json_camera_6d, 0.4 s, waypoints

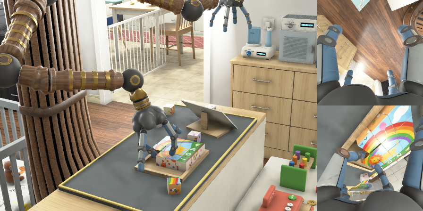R 16 168 1559, 38 90 20, 80 -21 -56, 48, tips 0 -34 179, 145 0 158, 0 33 179, -146 0 157. L 403 -453 2464, 4 93 37, -39 36 -85, 195, tips 0 110 179, 110 0 179, 0 -110 179, -110 0 179. Base. Camera 801, -4 -93 -37
{"right": {"position": [0.016, 0.168, 1.559], "rotation": [0.463, -0.376, 0.803, 0.801, -0.212, -0.561], "gripper": 0.048, "thumb": [0.000, -0.034, 0.179], "index": [0.145, 0.000, 0.158], "middle": [0.000, 0.033, 0.179], "ring": [-0.146, 0.000, 0.157]}, "left": {"position": [0.403, -0.453, 2.464], "rotation": [0.920, 0.115, -0.375, -0.391, 0.357, -0.848], "gripper": 0.195, "thumb": [0.000, 0.110, 0.179], "index": [0.110, 0.000, 0.179], "middle": [0.000, -0.110, 0.179], "ring": [-0.110, 0.000, 0.179]}, "base": [0.000, 0.000, 0.000]}

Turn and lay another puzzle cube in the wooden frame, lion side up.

{"right": {"position": [0.014, 0.156, 1.556], "rotation": [0.463, -0.376, 0.803, 0.800, -0.212, -0.561], "gripper": 0.047, "thumb": [0.000, -0.032, 0.178], "index": [0.146, 0.000, 0.158], "middle": [0.000, 0.033, 0.179], "ring": [-0.146, 0.000, 0.157]}, "left": {"position": [0.403, -0.453, 2.464], "rotation": [0.919, 0.114, -0.376, -0.391, 0.357, -0.848], "gripper": 0.195, "thumb": [0.000, 0.110, 0.179], "index": [0.110, 0.000, 0.179], "middle": [0.000, -0.110, 0.179], "ring": [-0.110, 0.000, 0.179]}, "base": [0.000, 0.000, 0.000]}
